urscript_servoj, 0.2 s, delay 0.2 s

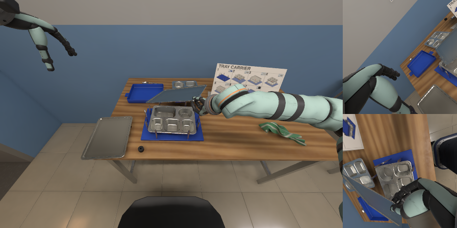R joints 74 63 -61 131 74 -80 -93, 495 -95 287, 88 45 -15, -15 -3 -99, 0, tips 14 32 104, 21 42 103, 5 45 104. L joints -1 142 21 101 142 -63 46, 467 312 469, 0 0 -100, -100 0 0, 81, tips 13 10 103, 18 -89 104, 3 -90 105. Torso joints 262. Base. Head 0 42. Camera 131 0 607, 67 0 -74, 0 -100 0
servoj([1.2993, 1.1069, -1.0690, 2.2935, 1.2926, -1.3895, -1.6218]) # right
rq_move(255) # right
set_thumb([0.014, 0.032, 0.104]) # right
set_index([0.021, 0.042, 0.103]) # right
set_middle([0.005, 0.045, 0.104]) # right
servoj([-0.0104, 2.4698, 0.3604, 1.7643, 2.4809, -1.1025, 0.7993]) # left
rq_move(0) # left
set_thumb([0.013, 0.010, 0.103]) # left
set_index([0.018, -0.089, 0.104]) # left
set_middle([0.003, -0.090, 0.105]) # left
set_torso([0.262])
set_base([0.000, 0.000, 0.0000])
set_head([-0.0002, 0.7333])

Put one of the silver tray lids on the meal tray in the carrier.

servoj([1.1915, 1.2903, -0.9995, 2.2545, 1.4370, -1.0225, -2.2078]) # right
set_thumb([0.020, 0.065, 0.084]) # right
set_index([0.017, 0.029, 0.096]) # right
set_middle([0.004, 0.037, 0.099]) # right
set_base([0.000, 0.000, -0.0001])
